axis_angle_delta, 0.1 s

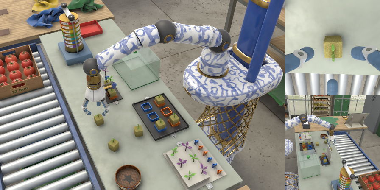R 680 -30 91, 2 0 -100, 47 88 1, 61, tips 0 -39 147, 34 19 146, -33 19 146. Base. Camera 910 907 1105, -32 -64 -70, -90 44 0

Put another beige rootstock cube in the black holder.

position: 0.0 0.0 0.0; rotation: -0.61 -0.78 -0.13 0.2; thumb: 0.0 0.0 0.0; index: 0.0 0.0 0.0; middle: 0.0 0.0 0.0
base: 0.0 0.0 0.0
